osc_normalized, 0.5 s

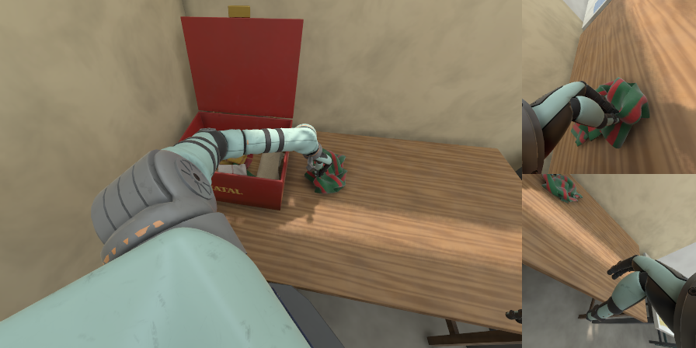R 427 -186 984, 0 -1 -100, 88 48 0, 71, tips 12 -3 105, 17 81 106, 3 81 105. L 512 362 865, -8 4 -100, -94 32 9, 0, tips 12 -32 105, 18 -41 105, 5 -42 105. Base. Head 54 49. Camera 56 64 1475, 36 54 -77, 81 -58 -3

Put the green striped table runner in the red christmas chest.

[0.000, 0.000, 0.000, 0.000, 0.000, 0.000, -0.76, 0.000, 0.000, 0.000, 0.000, 0.000, 0.000, 0.000, 0.000, 0.000, -0.099, -0.017, 0.243, -0.038, -0.115, 0.002, 1.00, 0.000, 0.000, 0.000, 0.000, 0.000, 0.000, 0.000, 0.000, 0.000, 0.000, 0.000, 0.000, 0.000, 0.000]
